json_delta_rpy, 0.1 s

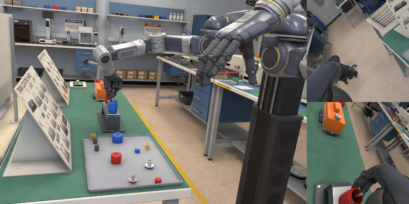R 473 -459 974, -1 0 -100, -59 -81 1, 19, tips 9 29 123, 24 66 126, 5 60 123, -10 43 56, -22 41 51. L 360 381 1226, 0 0 -100, -100 0 0, 96, tips 15 12 123, 21 -106 124, 4 -106 125, -13 -107 122, -28 -104 102. Base. Camera 663 867 1314, -29 -92 -26, -96 28 8

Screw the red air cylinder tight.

{"right": {"grip": 0.04}}
